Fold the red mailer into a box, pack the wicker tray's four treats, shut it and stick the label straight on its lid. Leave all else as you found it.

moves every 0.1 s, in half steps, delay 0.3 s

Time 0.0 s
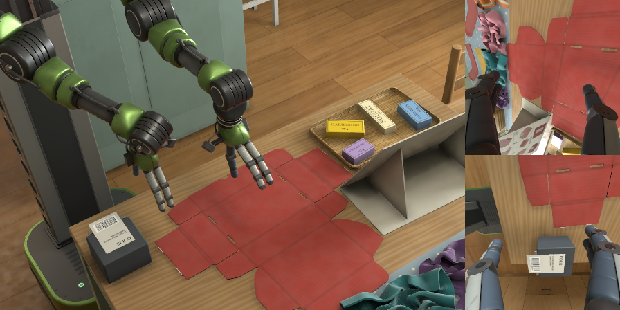C543 R429781532500600500558500418126t500425646i512574647m488574647e369699557 L490770526528588461449548572127t500575645i512426647m488426647e435706604

R503506495 L501504496
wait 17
R502510499t500501500i500499500m500499500 L499506494500502500500t500499500i500501500m500501500
R494532517493498496500t500509500i500491500m500491500 L484512488498516500500t500496501i500503501m500503501
R481554536485496492500t500505502i500497501m500497501 L468520480494530501500t500486504i500510503m500510503
R464568555480496489500t500516504i500488503m500488503 L452526476492540500500t500495500i500505500m500505500
R454562563479496487500t500504499i500496499m500496499 L446528477490544500500t500494499i500507499m500507499
R443552566479498485500t500507498i500491499m500491499 L444528476490546498500t500495497i500507498m500507498
R434540566479496485500t500503497i500494498m500494498 L444530478490548498500t500494501i500504501m500504501
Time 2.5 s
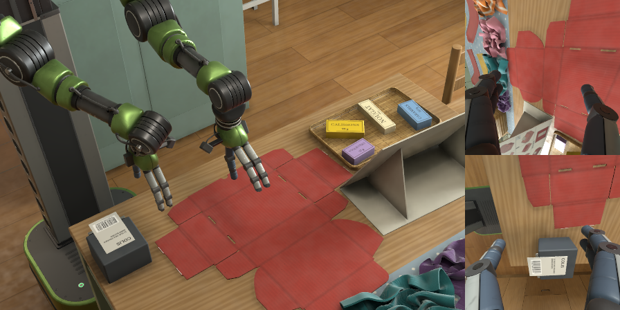C543 R427785535502600496558496419120t500431646i512568647m488568647e366704561 L488771525525587458455549574125t500571647i512429647m488429647e434707604

R424524566479498485500t500508499i500491499m500491499 L445528480492548498500t500500499i500501499m500501499
R418510564480498483500t500510499i500490499m500490499 L446528487492548498500t500494500i500507500m500507500
R411494563481498483500t500511500i500489500m500489500 L445528489492546498500t500491499i500509499m500509499
R412484559483498484500t500511498i500488497m500488497 L443528490492546498500t500490500i500511500m500511500
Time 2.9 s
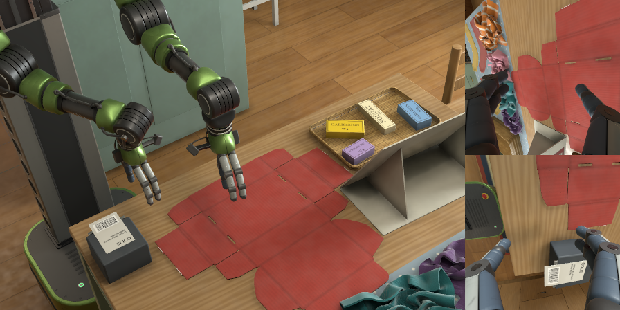C543 R418794546510598484559481421103t500439646i512559647m488559647e347722575 L478775521513584447476554581107t500562646i512438647m488438647e430711606

R435486540488498489500t500512493i500488492m500488492 L442528494492546498500t500489500i500511500m500511500
R467492519t500512488i500487487m500487487 L443526496492548498500t500493500i500506500m500506500
Rt500513486i500488487m500488487 L445528499493548496500t500499500i500502500m500502500
Rt500512490i500489491m500489491 L446528501493548496500t500494496i500508495m500508495
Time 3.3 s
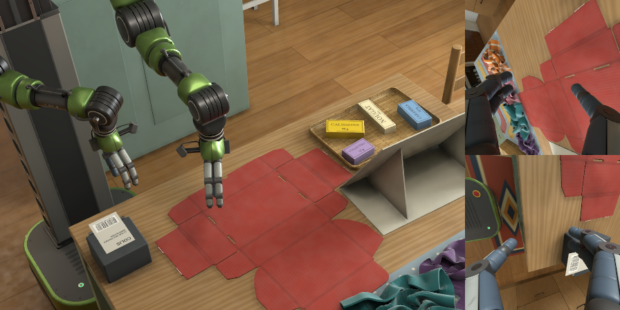C543 R404794557520594473557466425078t500451645i512547646m488547646e323731587 L468779519498582442499558582091t500554646i512446647m488446647e426714608

Rt500511495i500490496m500490496 L447528506495546497500t500489493i500509495m500509495
R502504499t500502499i500500499m500500499 L446526510495546497500t500486499i500509500m500509500
Rt500510495i500493497m500493497 L446524511495546495500t500497496i500503496m500503496
Rt500504500i500496500m500496500 L445526515495548495500t500494488i500508487m500508487
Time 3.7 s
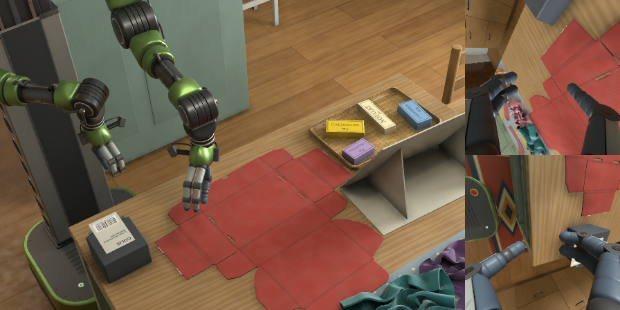C543 R399792559523593471557463427046t500468631i512530632m488530632e317732590 L457783519483579441523561576078t500548645i512454646m488454646e422717611

Rt500507497i500494498m500494498 L447526516495548495500t500493487i500509487m500509487
Rt500513494i500490497m500490497 L450528519495548495500t500491491i500509491m500509491
Rt500503500i500498500m500498500 L452528519496546493500t500490497i500509497m500509497
Rt500496503i500502502m500502502 L456528520496544493500t500494497i500505498m500505498
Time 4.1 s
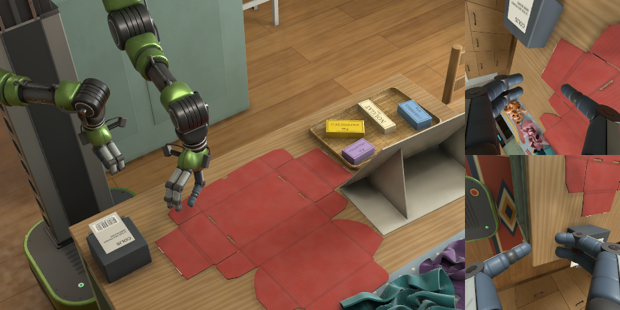C543 R399792559523593471557463427033t500475628i512525630m488525630e317732590 L449786521471578445542562566058t500538641i512462642m488462642e419720614

L470520515497532495500t500487493i500510496m500510496
Lt500498500i500501500m500501500
Lt500492498i500506499m500506499
Lt500504503i500498502m500498502
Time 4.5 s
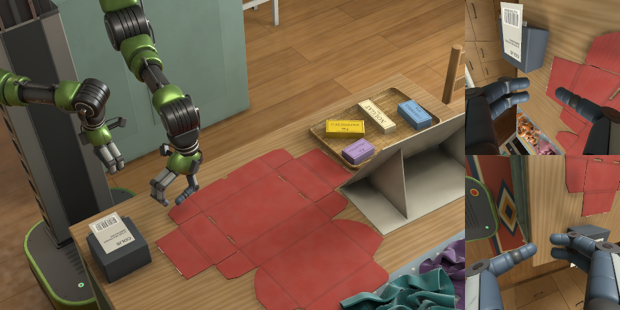C543 R399792559523593471557463427021t500482627i512519629m488519629e317732590 L439790526459578453563562548034t500526630i512475630m488475630e415722618

Lt500503502i500499501m500499501
hold
L501504496
hold
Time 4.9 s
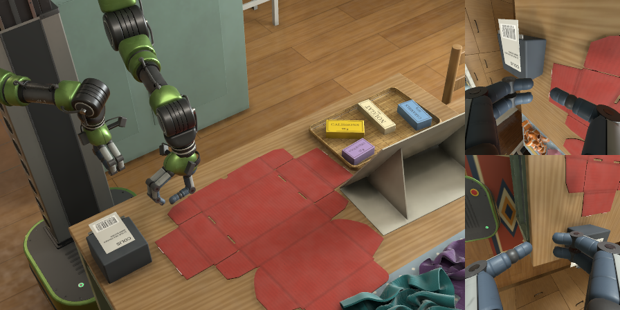C543 R399792559523593471557463427029t500477630i512522631m488522631e317732590 L436791527456578456567561543023t500519627i512480629m488480629e415723619

R501506496 L501506494
R503508497 L502508492
hold
hold
hold
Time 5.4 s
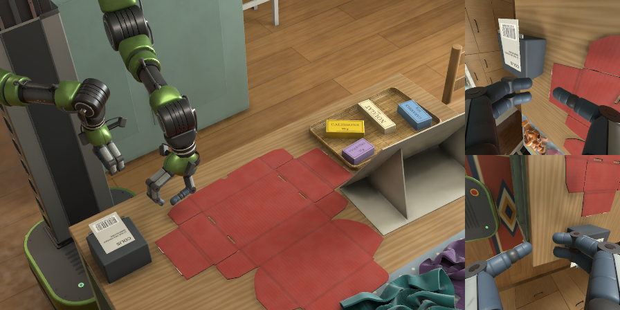C543 R399792559523593471557463427029t500477630i512522631m488522631e317732590 L436791527456578456566561543029t500523629i512478630m488478630e415723619

hold
B500501500
B503507500
B509517499
B516529499
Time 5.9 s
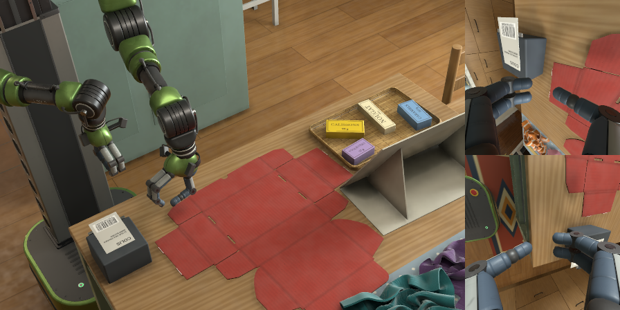C543 R400793559523593471557463427029t500477630i512522631m488522631e317732590 L437792526456578456566561543029t500523629i512478630m488478630e415722618

B521540499
B525549499
B527555498
B529558498
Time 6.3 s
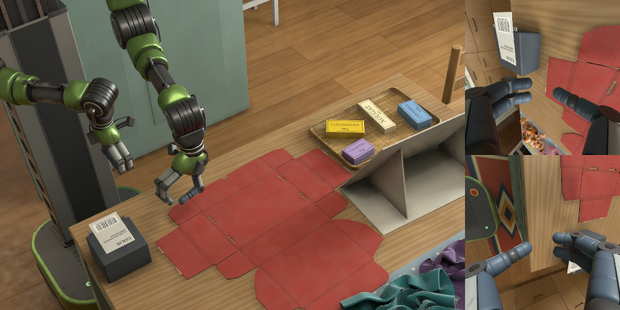C543 R408793560523593471556463426029t500477630i512522631m488522631e325732591 L444791527457579456567561543029t500523629i512478630m488478630e422722619

R496502499 B529558498
B529556498
B526551498
B523544499
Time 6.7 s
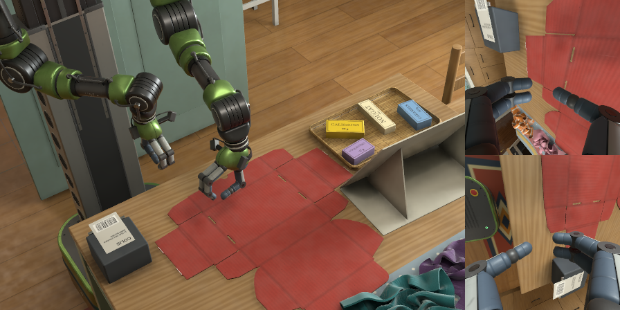C543 R435793564522593471556463426029t500477630i512522631m488522631e349732594 L471792531456578456567561542029t500523629i512478630m488478630e447722622

B518534499
B512524499
B506512500
hold
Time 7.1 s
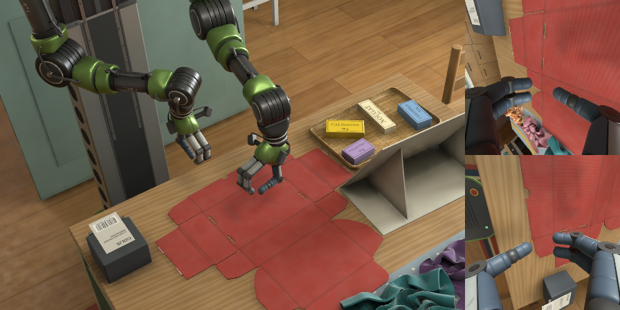C543 R457793567522593470556463426029t500477630i512522631m488522631e372732598 L494792533455578456567562542029t500523629i512478630m488478630e470722625

hold
hold
hold
hold
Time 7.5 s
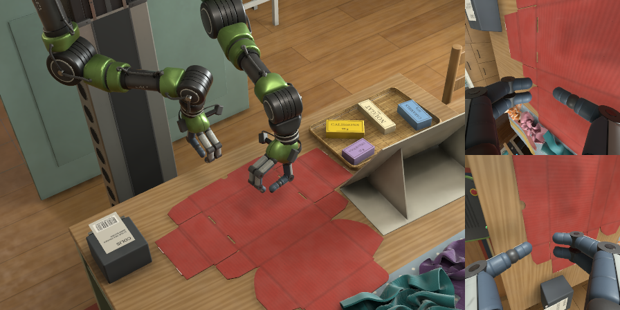C543 R462793567522593470556463426029t500477630i512522631m488522631e379732599 L498792534455578456567561542029t500523629i512478630m488478630e477723626

hold
hold
hold
hold
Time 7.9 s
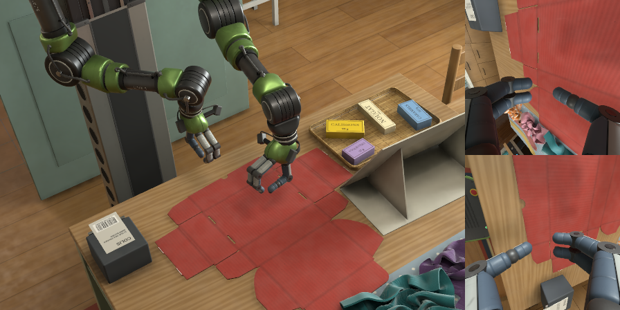C543 R461793567522593470556463426029t500477630i512522631m488522631e379732599 L498792534456578457567561542029t500523629i512478630m488478630e477722626

hold
hold
hold
R502506499 L503506497
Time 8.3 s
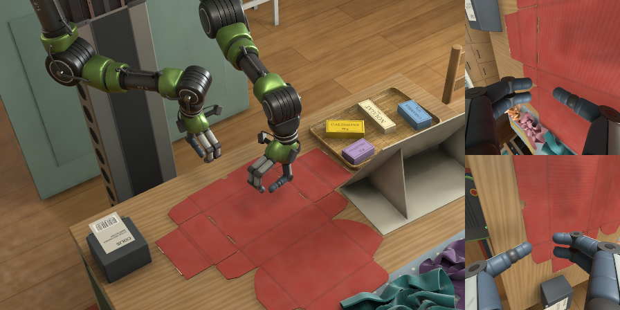C543 R461793567522593470556463426029t500477630i512522631m488522631e380732599 L498792534456578457567561542029t500523629i512478630m488478630e478722626

R500516498e488514505 L500518498e492522517
R500534498e488532505 L500534498e492540517
R500552498e488548505 L500552498e492556515
R500560498e488554505 L501560496e492562515
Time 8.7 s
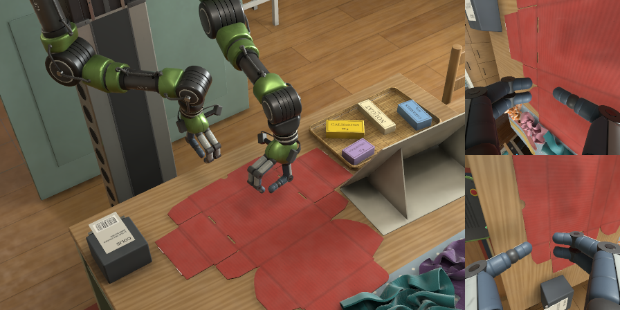C543 R461793567522593470556463426029t500477630i512522631m488522631e380732599 L498792534456578457567561542029t500523629i512478630m488478630e478722626

R503558497e488556505 L503560497e492562515
R502546499e488550505 L503548497e492558515
R500528498 L501530496
hold
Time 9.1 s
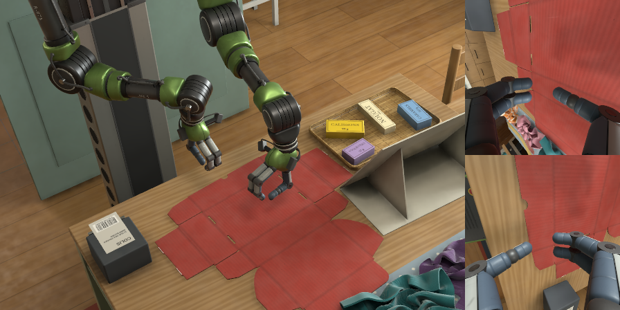C543 R461801567522593470556463426029t500477630i512522631m488522631e379738599 L498800534456578457567561542029t500523629i512478630m488478630e477729626

R500506498
hold
hold
hold
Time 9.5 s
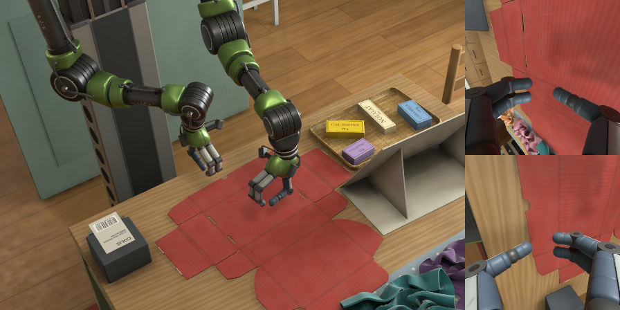C543 R461805567522593470556463426029t500477630i512522631m488522631e379745599 L498804534456578457567561542029t500523629i512478630m488478630e477735626

R499538494 L500528498
R498568491500502500500 L499548498
R498582491 L497562497
R502570492 L497560495
R503544495 L496556493
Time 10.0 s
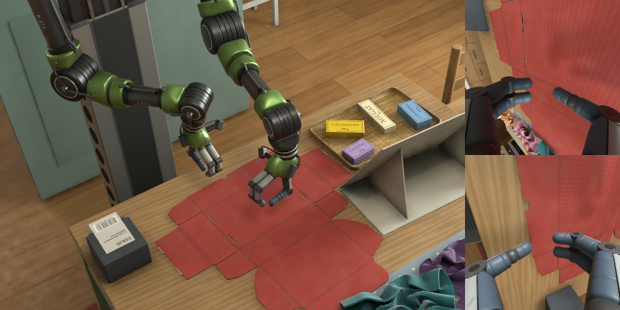C543 R461805567522593470556463426029t500477630i512522631m488522631e380745599 L498804534456578457567561542029t500523629i512478630m488478630e477735626

R501524496 L497548489
L498534491
hold
Lt500504503
